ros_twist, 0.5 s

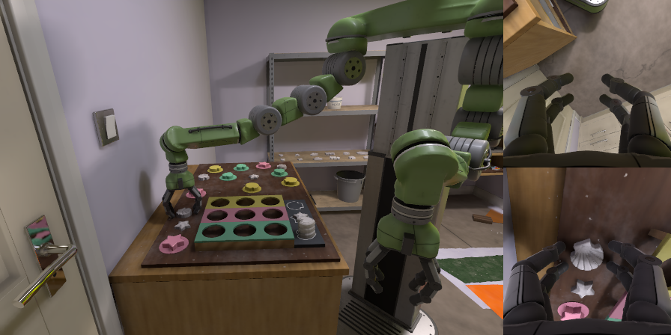R 628 -453 29, 0 0 -100, -92 39 0, 63, tips 19 -39 147, 18 39 147, -18 39 146, -18 -39 147. L 512 197 80, 0 0 -100, -33 94 0, 41, tips 19 29 146, 18 -29 147, -18 -30 147, -18 29 147. Base. Camera 963 310 456, -62 -72 -33, -75 66 -3

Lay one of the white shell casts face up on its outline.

right_twist: {linear: {x: 0.000, y: 0.000, z: 0.000}, angular: {x: 0.00, y: 0.00, z: 0.00}}
right_gripper: {position: 0.040}
right_thumb: {thumb_x: 0.000, thumb_y: 0.022, thumb_z: -0.001}
right_index: {index_x: 0.000, index_y: -0.023, index_z: -0.001}
right_middle: {middle_x: 0.000, middle_y: -0.023, middle_z: -0.001}
right_ring: {ring_x: 0.000, ring_y: 0.023, ring_z: -0.001}
left_twist: {linear: {x: 0.000, y: 0.000, z: 0.000}, angular: {x: 0.00, y: 0.00, z: 0.00}}
left_gripper: {position: 0.041}
left_thumb: {thumb_x: 0.000, thumb_y: 0.000, thumb_z: 0.000}
left_index: {index_x: 0.000, index_y: 0.000, index_z: 0.000}
left_middle: {middle_x: 0.000, middle_y: 0.000, middle_z: 0.000}
left_ring: {ring_x: 0.000, ring_y: 0.000, ring_z: 0.000}
cmd_vel: {linear: {x: 0.000, y: 0.000}, angular: {z: 0.000}}
